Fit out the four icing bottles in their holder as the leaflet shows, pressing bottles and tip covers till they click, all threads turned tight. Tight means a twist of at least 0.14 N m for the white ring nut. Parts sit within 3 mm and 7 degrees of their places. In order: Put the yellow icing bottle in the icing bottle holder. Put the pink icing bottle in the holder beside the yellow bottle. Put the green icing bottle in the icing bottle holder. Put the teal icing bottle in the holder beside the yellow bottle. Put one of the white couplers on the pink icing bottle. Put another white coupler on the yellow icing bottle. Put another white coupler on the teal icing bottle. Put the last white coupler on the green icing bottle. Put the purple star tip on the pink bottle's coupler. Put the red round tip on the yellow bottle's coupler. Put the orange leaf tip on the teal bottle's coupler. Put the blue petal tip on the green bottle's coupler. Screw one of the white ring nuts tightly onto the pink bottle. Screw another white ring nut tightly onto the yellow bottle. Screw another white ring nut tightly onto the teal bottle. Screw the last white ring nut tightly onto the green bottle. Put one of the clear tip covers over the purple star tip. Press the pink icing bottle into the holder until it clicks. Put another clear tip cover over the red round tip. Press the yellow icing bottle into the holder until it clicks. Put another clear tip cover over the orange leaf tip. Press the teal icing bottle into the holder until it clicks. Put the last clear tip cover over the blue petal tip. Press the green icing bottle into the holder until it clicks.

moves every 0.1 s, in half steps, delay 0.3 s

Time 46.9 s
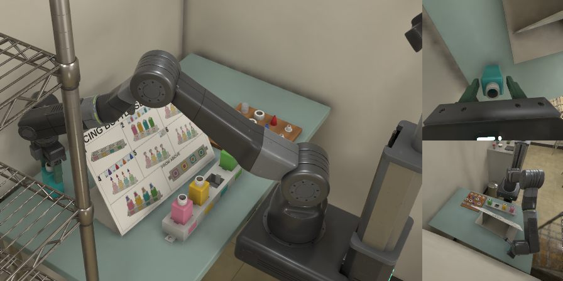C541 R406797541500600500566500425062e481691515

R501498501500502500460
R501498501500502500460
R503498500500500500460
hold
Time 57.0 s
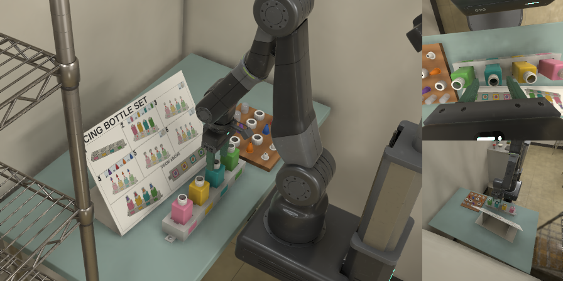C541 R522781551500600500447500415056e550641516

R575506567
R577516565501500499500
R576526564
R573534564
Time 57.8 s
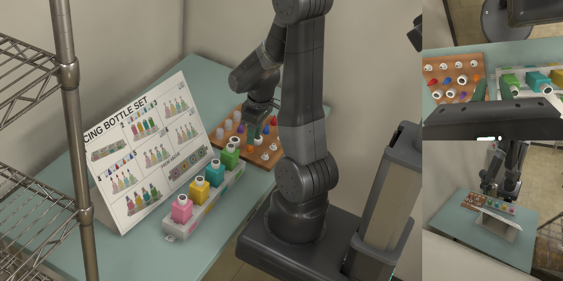C541 R552785576499600499447499415028e556644534

R527544521
R515530511
R505514503
hold
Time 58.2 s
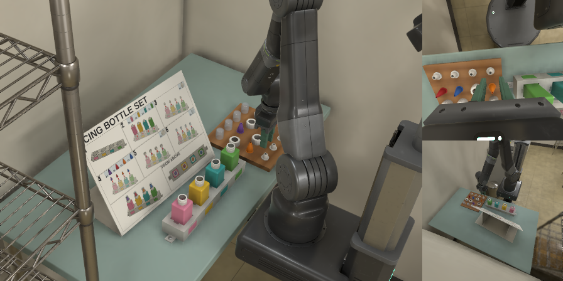C541 R561796584499600499447499415028e556651550

hold
hold
hold
hold
hold
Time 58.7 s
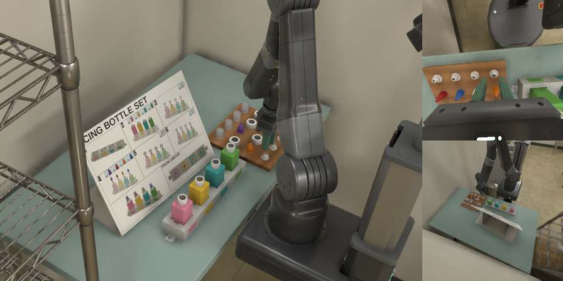C541 R562797585500600500447500415028e555652553

hold
R497514497
R496530493
R496538493
R497536497
R500530500
R500522500
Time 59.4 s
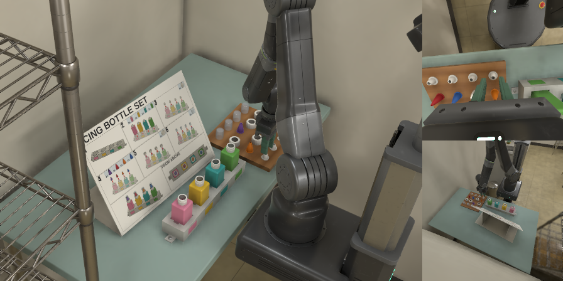C541 R561803584500600500447500415028e553656558

R500510497
R500502497
hold
R499500499500500500472
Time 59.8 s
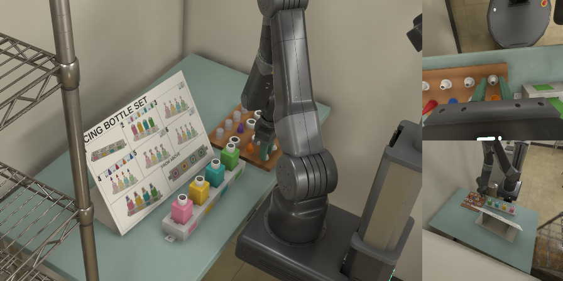C541 R561808584500600500447500415028e551660563

hold
hold
R501498499
hold
hold
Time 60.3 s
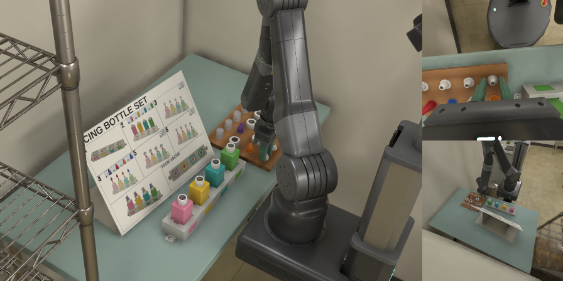C541 R561808584500600500447500415028e551660563

hold
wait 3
R500484497
R499464496
R490440485
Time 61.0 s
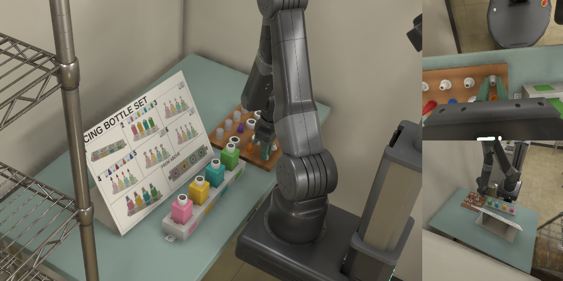C541 R561808584500600500447500415015e551660563

R475424472
R460424452
R447434437
R439446428
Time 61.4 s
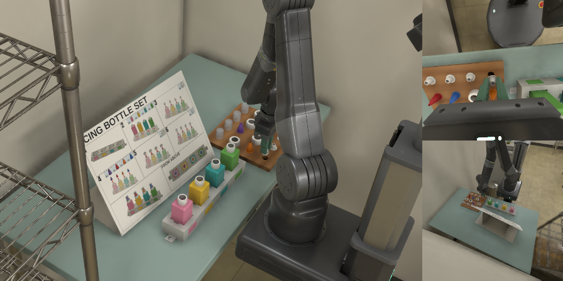C541 R558796582500600500447500415015e554651549

R435454424
R434464423
R431470422
R429474421
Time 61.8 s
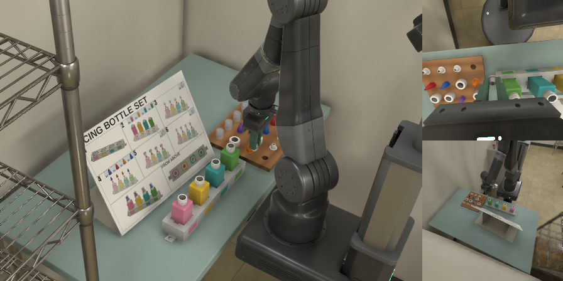C541 R546784567500600501447501415015e555643527

R430478418
R427482418
R427486418
R427488418
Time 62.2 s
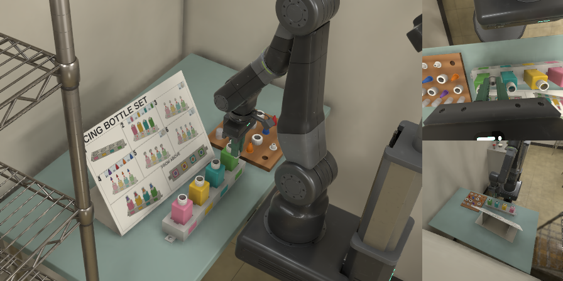C541 R531778550501600501447501415015e558640512

R427492418
R427496418
R428502419
R432506427
